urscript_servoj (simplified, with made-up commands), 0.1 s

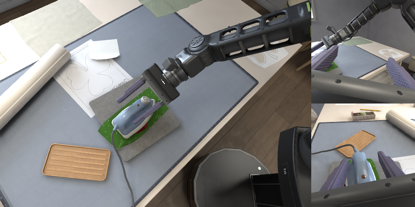R joints 2 31 -18 96 82 38 43, 707 -212 122, 71 51 -48, 67 -71 23, 66. L joints -86 -47 -84 131 26 48 67, 389 49 269, 8 -99 -7, -98 -7 -17, 110. Torso joints 595. Camera 672 -9 637, -7 -41 -91, -99 -5 10
right: servoj([0.0355, 0.5498, -0.3091, 1.6778, 1.4278, 0.6607, 0.7516])
right: rq_move(101)
left: servoj([-1.5092, -0.8122, -1.4739, 2.2937, 0.4589, 0.8404, 1.1671])
left: rq_move(0)
set_torso([0.595])

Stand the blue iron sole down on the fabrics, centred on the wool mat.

right: servoj([-0.0058, 0.4626, -0.3525, 1.6934, 1.3017, 0.6747, 0.9074])
